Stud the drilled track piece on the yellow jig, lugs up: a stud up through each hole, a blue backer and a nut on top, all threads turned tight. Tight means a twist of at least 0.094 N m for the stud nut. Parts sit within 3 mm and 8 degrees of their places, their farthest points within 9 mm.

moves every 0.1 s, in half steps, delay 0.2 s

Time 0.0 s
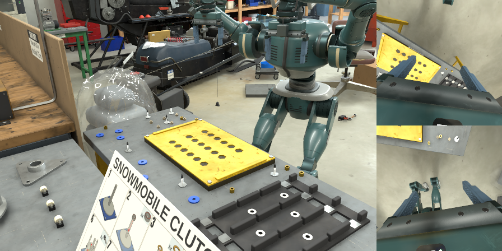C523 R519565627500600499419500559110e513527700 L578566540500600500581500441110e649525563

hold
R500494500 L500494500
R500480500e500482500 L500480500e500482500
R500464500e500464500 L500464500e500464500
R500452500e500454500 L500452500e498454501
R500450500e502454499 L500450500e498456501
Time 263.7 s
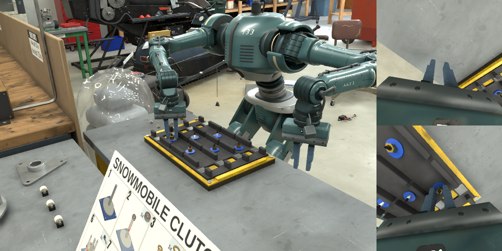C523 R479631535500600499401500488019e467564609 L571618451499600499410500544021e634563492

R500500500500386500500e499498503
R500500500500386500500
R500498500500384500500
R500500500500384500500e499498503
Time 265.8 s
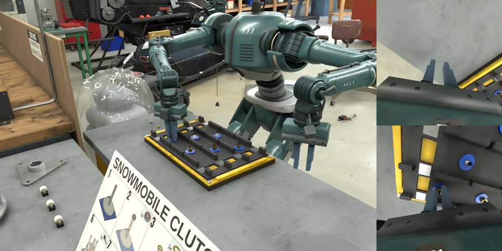C523 R479631535500600499587500451012e467565609 L571618451499600499410500544021e634563492

R500500500500602500500
R500500500500612500500
R500500500500614500500e499498503
R500500500500616500500
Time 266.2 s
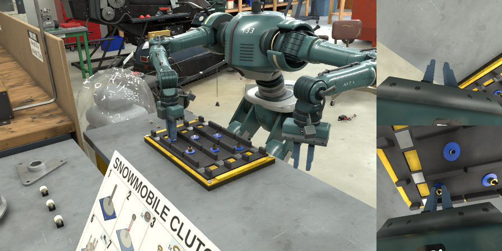C523 R479631535500600500557500418012e467564609 L571618451499600499410500544021e634562492

R500500500500616500500
R498500501500614500500e499498503
R498500501500614500500
R498500501500614500500e499496503
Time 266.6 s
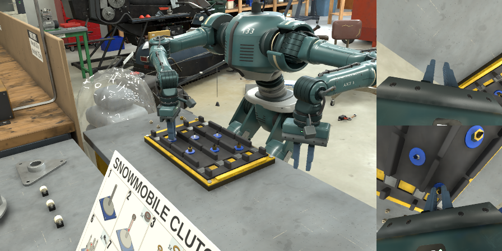C523 R479631535500600499467499405012e467565609 L571618451499600499410500544021e634563492

R500500500500616500500
R501500502500616500500
R501500502499614498500e499498498
R501500502499614498500
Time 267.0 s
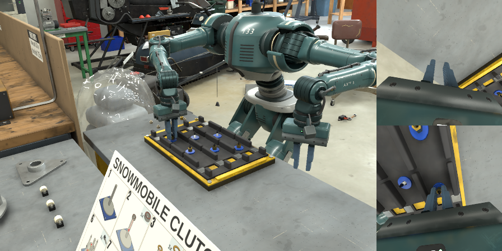C523 R479631535500600499408499460012e467564609 L571618451499600499410500544021e634563492

R501500502500614500500
R501500502500616500500e500498500
R501500502499616498500
R501500502499614498500e499498498
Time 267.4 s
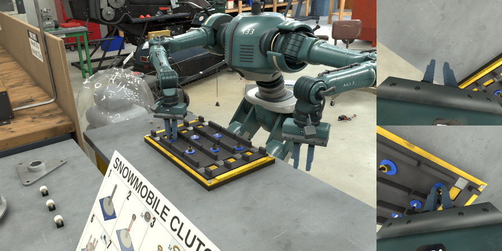C523 R478631535500600499409500541012e467565609 L571618451499600499410500544021e634563492

R501500502499614498500
R501500502502616499500
R501500502502614499500e502496499
R503500501500596500500
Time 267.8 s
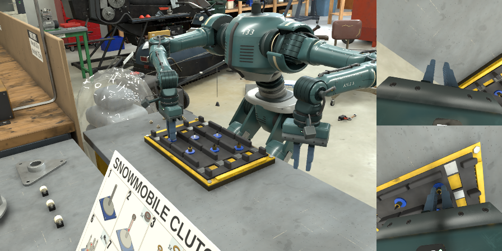C523 R478631535500600499469501595012e467564609 L571619451499600499410500544021e634564492

R500502500500574500500
R500502500500542500500
R500502500500516500500
hold
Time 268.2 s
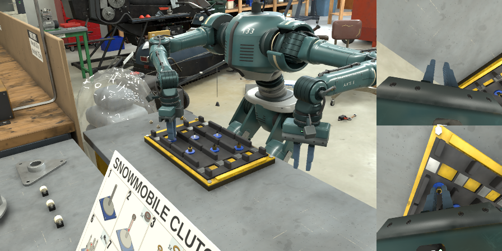C523 R479631535500600500535500594014e467564609 L571618451499600499410500544021e634563492

hold
R500500500500502500510
R500500500500502500507
R500500500
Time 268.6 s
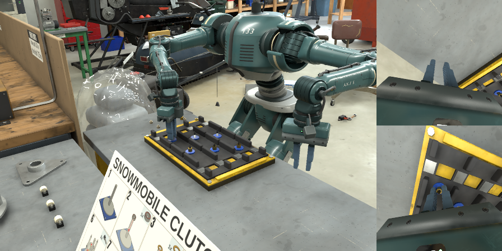C523 R479631535500600500542500591014e467564609 L571618451499600499410500544021e634563492

hold
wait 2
R500488500
R501474502500498500500
R503462510500488500500
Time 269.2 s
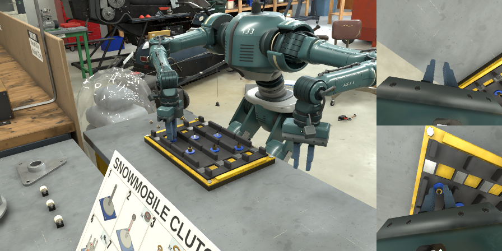C523 R479631535500600500542500591021e467564609 L571618451499600499410500544021e634563492

R508460521500474500500
R516474541500446500500e475478536
R524492562500418500500e471486550
R529500577500400500500e468494558
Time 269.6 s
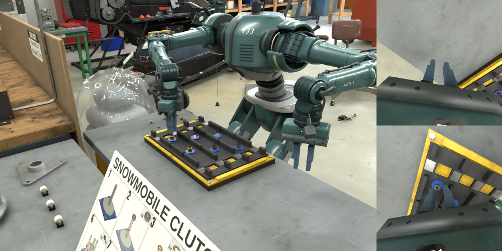C523 R479625537500600499534501594021e466561611 L571618451499600499410500544021e634563492

R533500582502394499500e471496559
R534500584502392499500e475492559
R534502584502392499500e480492554
R531502583500392500500e480494559
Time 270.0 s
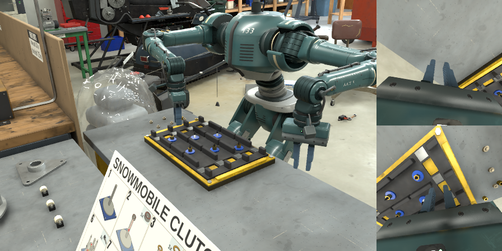C523 R485623552500600499468501595021e459558622 L571618451499600499410500544021e634562492

R534500584500390500500 Le497496499
R534500584500392500500
R534504584502392499500
R530500581502392499500e491490551
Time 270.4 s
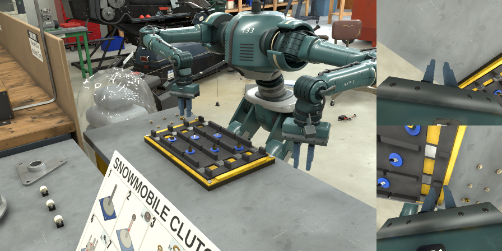C523 R492623570500600498410500543021e455557635 L571618451499600499410500544021e634562492

R530506581503394501500
R526526567501412502500
R522546549500434500500
R511552528502462499500
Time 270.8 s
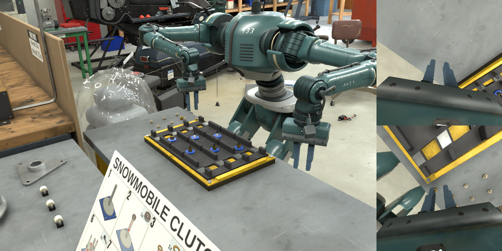C523 R499624587500600499406500467021e453556646 L571618451499600499410500544021e634563492

R505546511502484499500
R501530502
R500514500
hold
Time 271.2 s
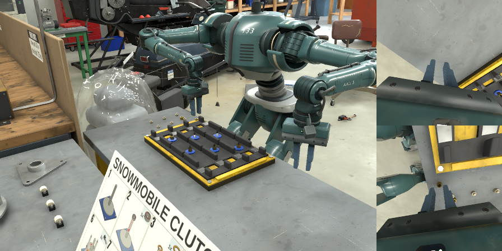C523 R502633594500600500421500439021e453562649 L571618451499600499410500544021e634563492

hold
R499500498
hold
hold
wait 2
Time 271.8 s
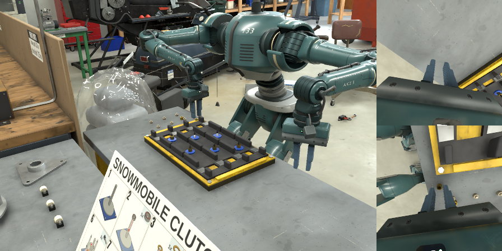C523 R502636594500600500421500438021e453563648 L571618451499600499410500544021e634563492

R499502498498502501500
R499506498
R499512498500504500500
R499516498
R501518497
R500514500
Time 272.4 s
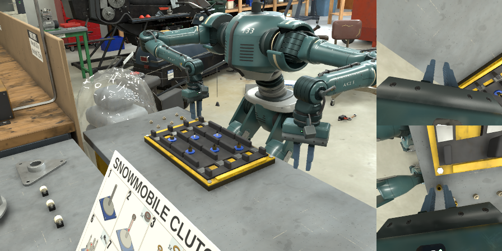C523 R502637594500600499420499440021e453564648 L571618451499600499410500544021e634563492

R500508500
hold
hold
R500500500500500500479
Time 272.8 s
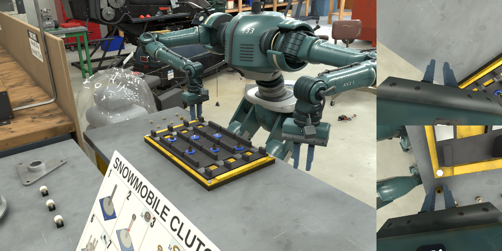C523 R502640593500600499420500440021e453566648 L571618451499600499410500544021e634563492

hold
hold
hold
hold
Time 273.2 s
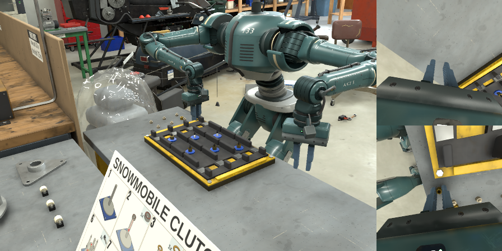C523 R502640593500600499420500440013e453566648 L571618451499600499410500544021e634563492

hold
R502490495500492500500
R505474487501480502500
R510448471501454502500
R517428452500428500500e506442448 Le502500499
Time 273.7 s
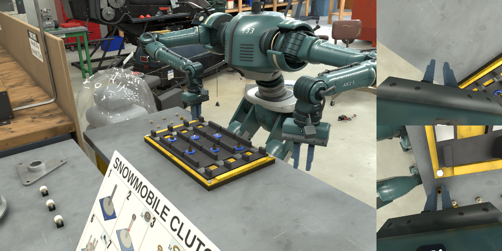C523 R502640593500600499421500439012e453565648 L571618451499600499410500544021e634563492

R519430439500410500500
R522446431500400500500
R523472429500394500500
R523490429500394500500
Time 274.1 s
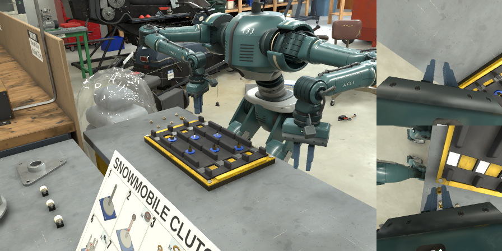C523 R505627584499600499458499409012e455555638 L571618451499600499410500544021e634563492

R521500430500394500500
R521500430498394501500
R523500429498394501500e532498438
R524500430500394500500
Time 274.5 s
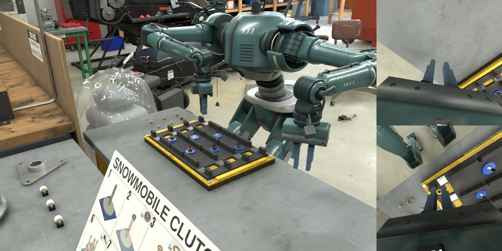C523 R510623569500600500532500405012e459554623 L571618451499600499410500544021e634563492

R522500431500394500500
R521500430500394500500
R521500430498396501500
R523500433498400501500e541502451
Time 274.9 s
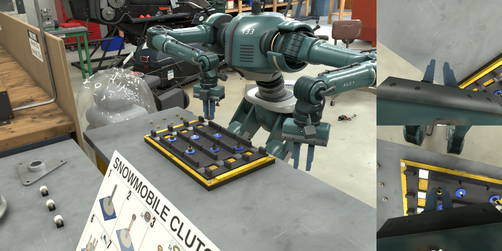C523 R515623554500600500589500455012e466555610 L571618451499600499410500544021e634563492

R518500447500418500500
R513500463500440500500
R506502479500466500500
R501506493
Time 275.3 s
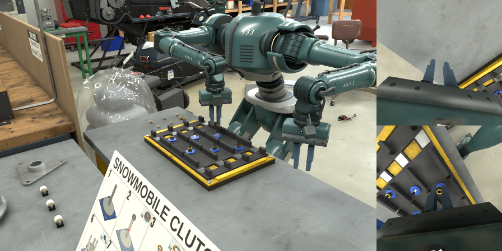C523 R519623541499600500598501522012e475556600 L571618451499600499410500544021e634564492

R499506498
R500504500
R500502500
hold
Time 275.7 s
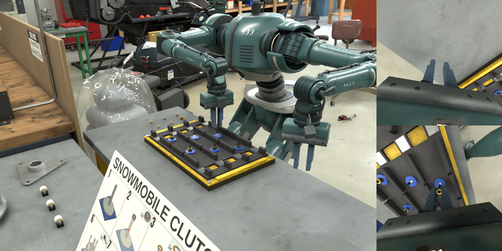C523 R520624538499600500593501537012e476558598 L571618451499600499410500544021e634564492

R500502500
hold
hold
hold
R501500502499500498500
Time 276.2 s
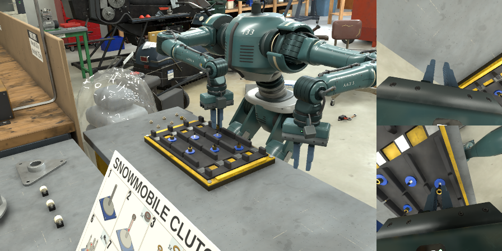C523 R520624538499600500593501536012e476558598 L571618451499600499410500544021e634564492

hold
R501504502
R501510502
R500518500
R500522500
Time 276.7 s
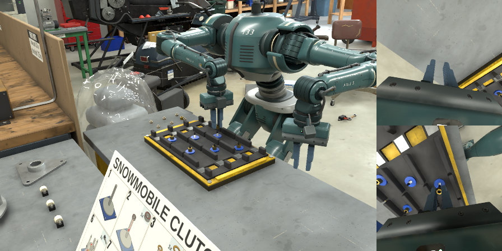C523 R520625538500600499593500536012e476558598 L571618451499600499410500544021e634564492

R500522500
R500520500
R500514500
R500508500500506500500
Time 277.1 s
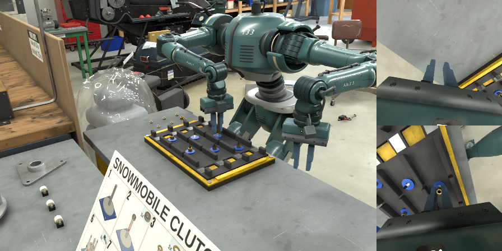C523 R520628538500600500593500536012e476561598 L571618451499600499410500544021e634564492

R500502500500536500500
R500502500500570500500e500496500
R500502500499596498500
R500502500500610500500
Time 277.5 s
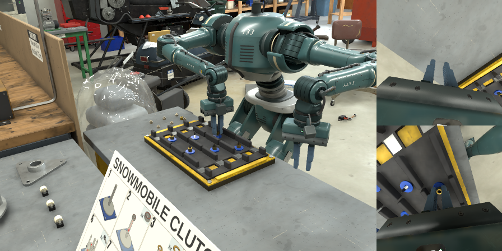C523 R520630538500600500596500527012e476562598 L571618451499600499410500544021e634564492

R500502500500614500500
R500502500500614500500e500496500
R500502500499614498500
R500502500500616500500
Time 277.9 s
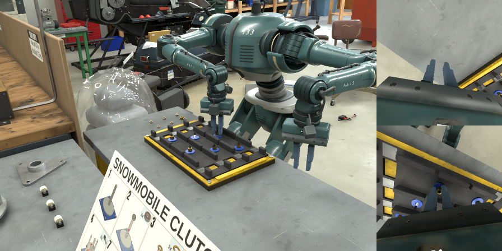C523 R520630538500600500589500454012e476562598 L571618451499600499410500544021e634563492

R500502500500616500500
R500502500500616500500e500496500
R500502500499614498500
R500502500500614500500
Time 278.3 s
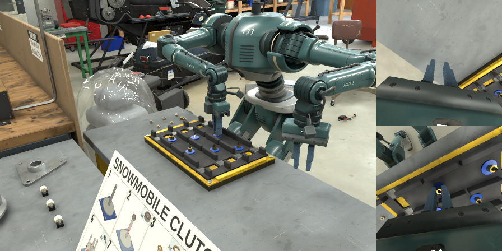C523 R520631538500600500535500406012e476562598 L571618451499600499410500544021e634563492

R500502500500616500500
R500502500500614500500e500498500
R500502500499614498500
R500502500499616498500
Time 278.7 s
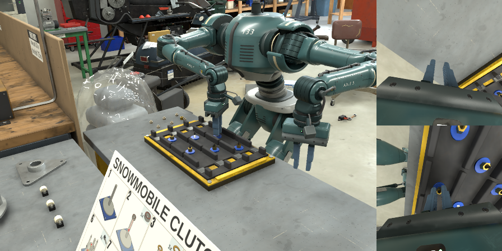C523 R520631538500600499445499416012e477562598 L571618451499600499410500544021e634563492

R500502500499616498500
R500502500500616500500e500498500
R500502500500614500500
R500502500499614498500
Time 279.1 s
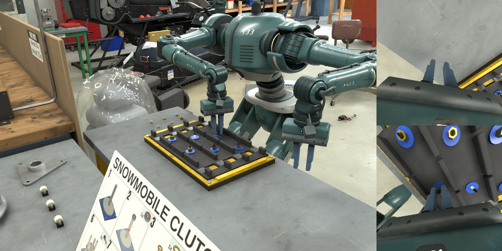C523 R520631538500600499401500484012e476562598 L571618451499600499410500544021e634563492

R500502500499614498500
R500502500499616498500e500500500
R500502500500616500500
R500502500500614500500
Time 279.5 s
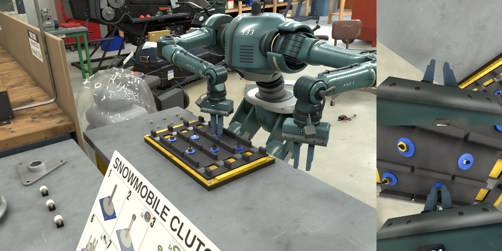C523 R520631538500600499422500562012e476563598 L571618451499600499410500544021e634564492

R500502500499614498500e498498501
R500502500499614498500
R500502500500604500500
R500502500500590500510
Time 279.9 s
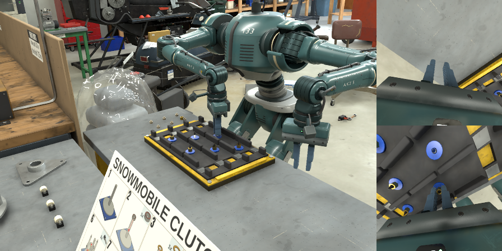C523 R520631538500600499494501600012e476562598 L571618451499600499410500544021e634563492

R500502500500554500507
R500500500499512498500
R500498500500466500500
R500498500500430500500
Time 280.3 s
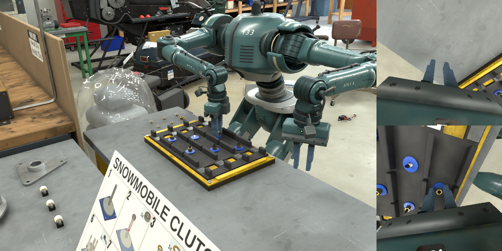C523 R520631538500600500552500585021e476563598 L571618451499600499410500544021e634564492

R502500499500406500500e502496499
R500500500500392500500 Le497492499
R500500500498386501500
R500502500500386500500e500500500
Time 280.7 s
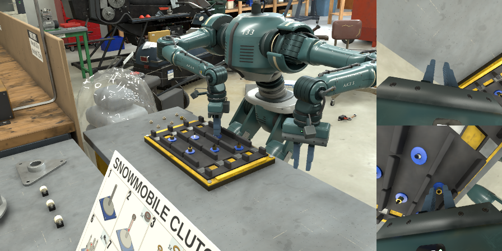C523 R520631538500600500522500598019e476563598 L571618451499600499410500544021e634563492

R500498500500386500500
R500500500500386500500
R500500500500386500500e500498500
R500500500500384500500
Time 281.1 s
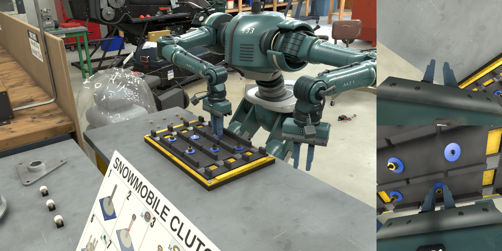C523 R520631538500600499436501576019e476562598 L571618451499600499410500544021e634562492

R500500500498384501500
R500500500498384501500e498494501
R500500500501386502500
R500500500501386502500
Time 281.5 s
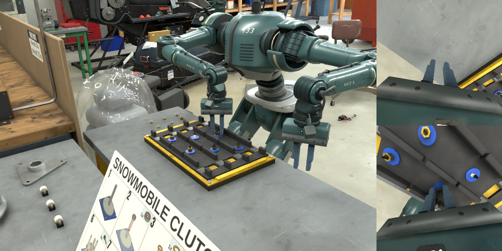C523 R520631538501600499400501503019e476563598 L571618451499600499410500544021e634562492

R500498500500386500500
R498500501500386500500e500496500
R500500500500384500500
R500500500498384501500
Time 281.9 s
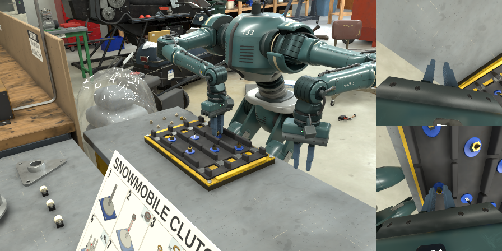C523 R520631538500600499430500429019e476562598 L571618451499600499410500544021e635564492

R500502500498384501500e500500500
R500500500500386500500
R500500500501386502500
R500500500500386500500
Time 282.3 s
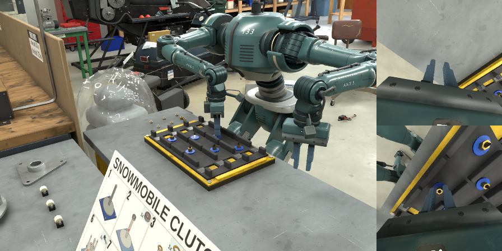C523 R520631538500600499506499400019e476562598 L571618451499600499410500544021e634563492

R500500500498386501500e498494501
R500500500498386501500
R500500500500396500500
R502498499500412500487
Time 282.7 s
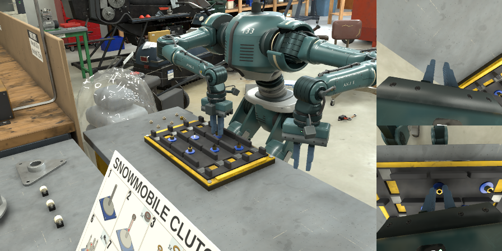C523 R520631538500600499578499437019e476562598 L571618451499600499410500544021e634563492

R500502500500446500500
R500500500500478500500
hold
hold
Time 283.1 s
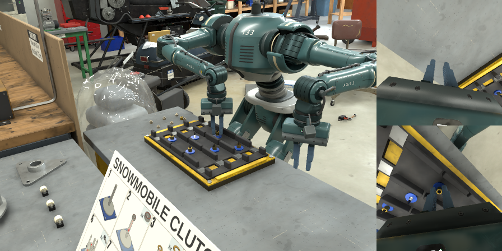C523 R520631538500600499600500491015e476562598 L571618451499600499410500544021e634564492

hold
hold
R500500500500536500500
R500500500500574500500
R500500500500598500500
